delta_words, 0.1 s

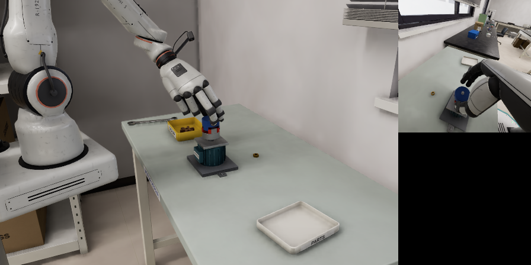R 20 344 1010, 39 91 15, 40 -2 -92, 60, tips 22 25 177, 34 106 178, 9 108 178, -14 59 85, -31 58 77. Camera 1314, -1 37 93, 100 4 0

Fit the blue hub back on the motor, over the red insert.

R up 15 tipaway 0 open 1t500499500i500500500m500499500r500500505l500500504
